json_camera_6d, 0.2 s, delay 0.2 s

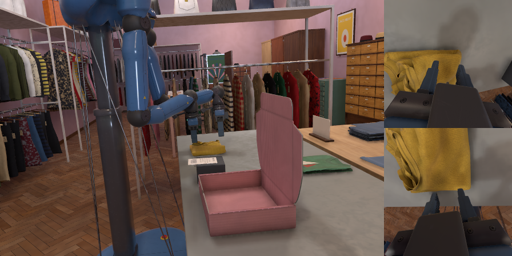R 11 53 1522, 9 91 40, 8 40 -91, 40. L 154 32 1547, 8 99 -10, -9 -9 -99, 39. Base. Camera 430, -7 -98 -19
{"right": {"position": [0.011, 0.053, 1.522], "rotation": [0.992, -0.118, 0.035, 0.079, 0.398, -0.914], "gripper": 0.040}, "left": {"position": [0.154, 0.032, 1.547], "rotation": [0.993, -0.086, -0.080, -0.088, -0.092, -0.992], "gripper": 0.039}, "base": [0.000, 0.000, 0.000]}

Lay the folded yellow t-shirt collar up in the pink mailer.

{"right": {"position": [0.012, 0.059, 1.500], "rotation": [0.993, -0.114, 0.036, 0.078, 0.390, -0.918], "gripper": 0.040}, "left": {"position": [0.157, 0.035, 1.520], "rotation": [0.990, -0.085, -0.116, -0.119, -0.027, -0.993], "gripper": 0.042}, "base": [0.000, 0.000, 0.000]}
